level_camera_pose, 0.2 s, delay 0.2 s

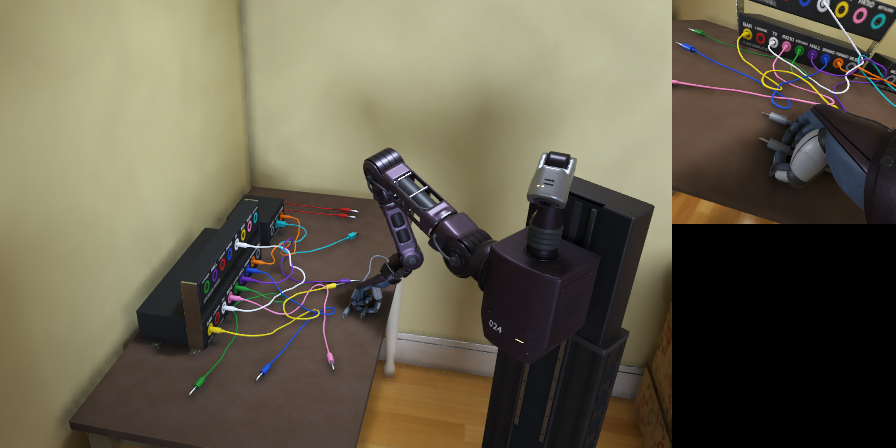R 88 1054 1415, -15 90 -41, -94 0 35, 5, tips 15 26 90, 15 50 92, 6 37 63, -9 34 56, -18 33 50. Base. Camera 1054, 1 48 88, 100 -1 0
R522763604485590459406500535005t500500500i500500500m500500500r500500500l500500500 B500500500

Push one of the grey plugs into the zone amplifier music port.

R522763604485590459406500534002t500501500i500498499m500500499
